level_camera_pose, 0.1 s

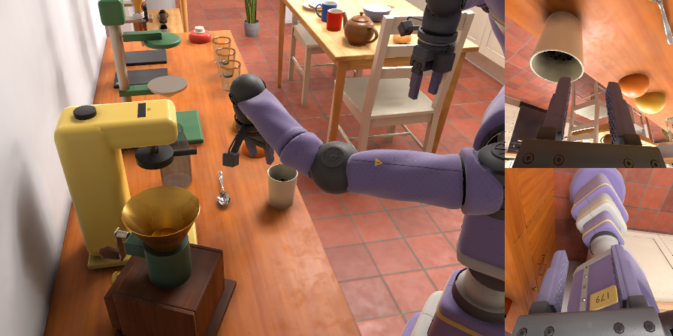R 345 406 831, 0 100 0, 90 0 43, 41. L 20 535 789, 16 95 27, -81 -3 59, 33. Camera 665, 0 59 81, 100 0 0
R586602458500600500590500543041 L505634447516595527419497559033

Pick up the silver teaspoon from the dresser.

L502634449514593535411497546033
